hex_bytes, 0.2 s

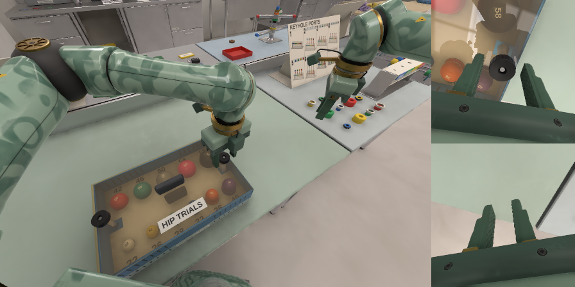R 322 296 377, 1 100 0, 46 0 89, 24. L 25 352 247, 0 100 0, 82 0 58, 50. Base. Camera 458, 0 76 65, 100 0 0

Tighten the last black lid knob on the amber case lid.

800800800800800800C898007F47FB8007FF900E7D800800800
